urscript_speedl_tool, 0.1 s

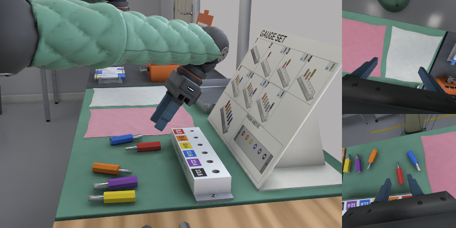R -31 287 835, -56 82 -13, -23 0 97, 44. L -171 182 1253, 0 100 0, -10 0 100, 110. Base. Camera 362, 0 31 95, 100 0 0

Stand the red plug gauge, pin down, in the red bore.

speedl(in_tool([-0.018, -0.006, 0.043, 0.00, 0.00, 0.00]), a=5) # right
rq_move(153) # right
speedl(in_tool([0.000, 0.000, 0.000, 0.00, 0.00, 0.00]), a=5) # left
rq_move(0) # left
set_base([0.000, 0.000, 0.00])
